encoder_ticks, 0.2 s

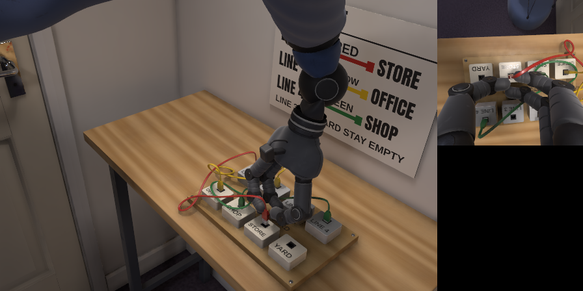R joints 6 115 -37 104 -63 32 53, 390 -779 66, -16 23 -96, 73 68 4, 0, tips 0 -11 159, 15 15 162, -15 1 156. Torso joints 658. Base. Camera -202 -790 605, 82 15 -55, 19 -98 1
2121,3357,1626,3227,1326,2408,2647,0,0,-11,159,15,15,162,-15,1,156,658,0,0,2048

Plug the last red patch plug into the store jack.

2118,3354,1629,3219,1322,2416,2646,0,0,2,150,15,-1,153,-15,-1,154,658,0,0,2048
